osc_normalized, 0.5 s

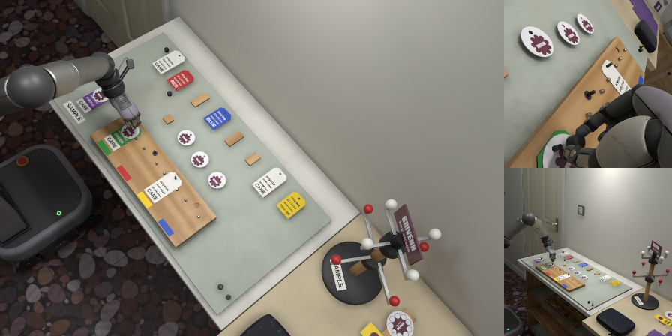R 403 -320 79, 1 0 -100, 0 -100 0, 4, tips 13 28 104, 13 52 106, 6 37 60, -8 34 53. Base. Camera 118 -1003 1314, 35 26 -90, 76 -63 11

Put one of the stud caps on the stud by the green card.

[-0.007, -0.016, -0.097, 0.000, 0.000, 0.000, 0.99, 0.000, 0.000, 0.000, 0.000, 0.000, 0.000, 0.000, 0.000, 0.000, 0.000, 0.000, 0.000, 0.000, 0.000, 0.000]
